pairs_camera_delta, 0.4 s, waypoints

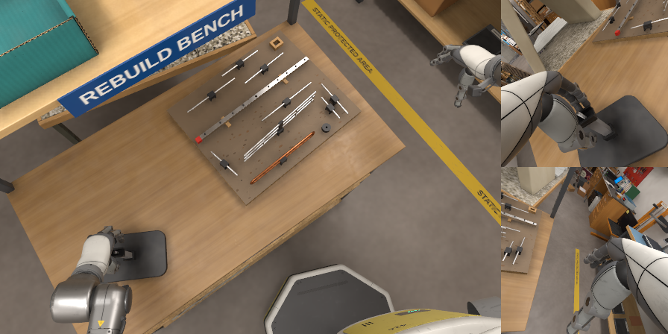R 492 -213 932, 0 30 95, -23 -93 30, 104, tips 9 -10 133, 25 112 135, 7 113 135, -11 113 131. L -343 219 956, -1 29 96, 13 95 -29, 44, tips 14 -21 134, 26 -81 135, 7 -81 135, -11 -44 71. Base. Camera 1098, 0 -30 -95

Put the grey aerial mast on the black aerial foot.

R: position x=+0 y=+0 z=+0 | L: position x=+2 y=-4 z=-15 rotation rx=-0.4 ry=+0.1 rz=+0.3 grip=+1 thumb thumb_x=+0 thumb_y=+0 thumb_z=+0 index index_x=+0 index_y=-1 index_z=+0 middle middle_x=+0 middle_y=+1 middle_z=+0 ring ring_x=+0 ring_y=+0 ring_z=-1 | base forward=+0 left=+0 turn_left=+0.0
